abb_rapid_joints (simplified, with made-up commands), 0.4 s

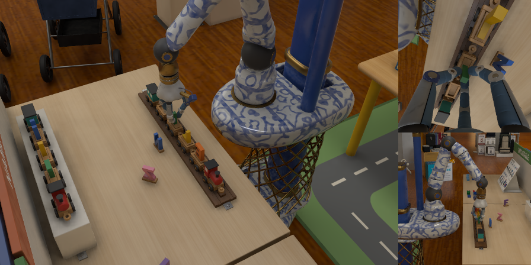R joints -33 13 -42 134 15 40 -14, 362 -23 899, -4 3 -100, 99 -11 -4, 14, tips 0 -15 146, 14 8 147, -11 7 146. Torso joints 504. Base. Camera 765 905 1796, -34 -63 -70, -88 47 0
MoveAbsJ [-33.1,12.8,-41.7,134.1,15.4,39.7,-13.9], v10, fine, tool0;
g_MoveTo 13.7;
Set_thumb [0.0,-15.2,146.2];
Set_index [13.9,8.2,146.9];
Set_middle [-11.5,6.7,146.5];
Set_torso [504.4];
Set_base [0.0,0.0,0.0];

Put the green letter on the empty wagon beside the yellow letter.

g_MoveTo 22.9;
Set_thumb [0.0,-18.2,146.2];
Set_index [17.3,10.5,146.8];
Set_middle [-17.0,10.0,146.3];
Set_base [0.0,-0.1,0.0];
